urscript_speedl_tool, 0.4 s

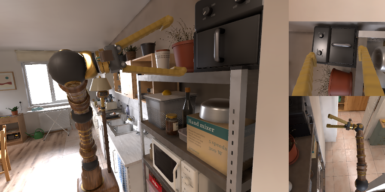R 103 -82 466, 95 -17 27, 21 97 -11, 140. Camera 1724, -1 15 99, 100 6 0

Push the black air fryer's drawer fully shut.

halt
